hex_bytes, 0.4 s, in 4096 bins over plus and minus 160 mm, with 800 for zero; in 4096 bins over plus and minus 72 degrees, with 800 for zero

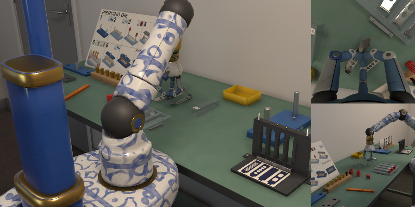R 28 617 1505, -5 100 6, -72 -8 69, 0, tips 0 -8 132, 7 3 135, -6 4 135. Base. Camera 663, -2 40 92, 100 4 0

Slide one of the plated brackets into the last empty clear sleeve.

AFD50A7BD81680382FFFF800800800800800800800800800800800800
